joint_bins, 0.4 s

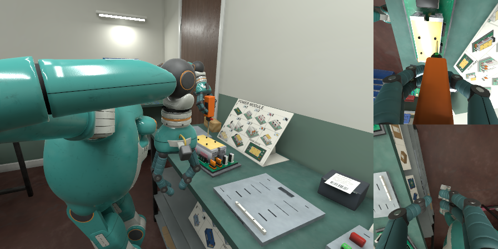R joints 101 122 -73 132 -64 92 19, 270 -397 221, 0 1 -100, -97 -25 0, 14, tips 0 -16 145, 12 14 146, -12 15 146. L joints 109 87 -77 116 -66 65 83, 456 181 256, 24 -40 -88, 86 50 1, 36, tips 0 26 145, 12 -26 146, -12 -26 146. Torso joints 465. Base. Camera 261 -755 482, 8 95 -31, 100 -8 2

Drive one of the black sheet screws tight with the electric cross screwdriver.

127 127 127 128 127 127 128 28 128 128 128 128 128 128 128 128 128 126 126 128 127 127 127 127 42 128 128 128 128 128 128 128 128 128 129 128 128 128
